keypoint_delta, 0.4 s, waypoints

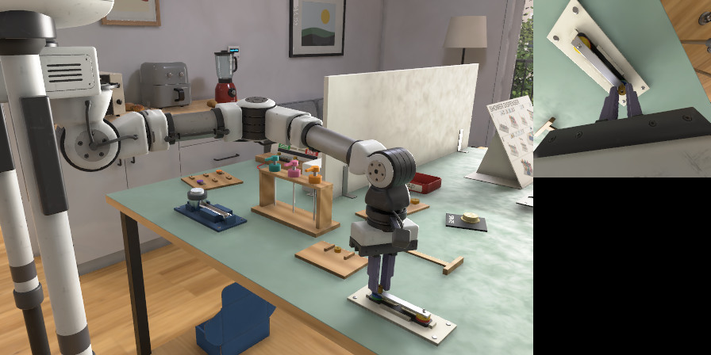R 206 425 692, -1 100 0, -97 -1 -25, 14. Base. Camera 1317, 0 30 95, 100 1 0

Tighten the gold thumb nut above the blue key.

R500500500482501479517501523 B500500500
